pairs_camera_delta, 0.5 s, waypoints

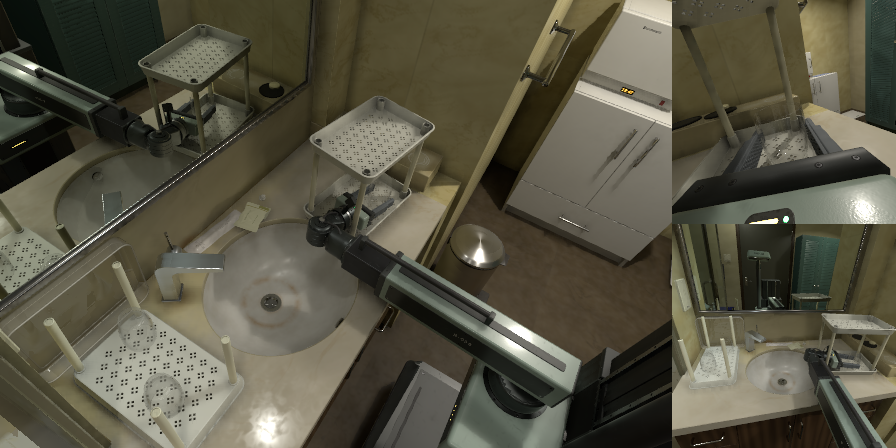R 134 -86 1293, 70 -41 59, 69 59 -41, 67. Camera 1791, 12 -65 -75

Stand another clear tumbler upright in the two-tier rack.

position x=-1 y=-11 z=-14 rotation rx=+2.5 ry=+3.2 rz=-1.7 grip=+15
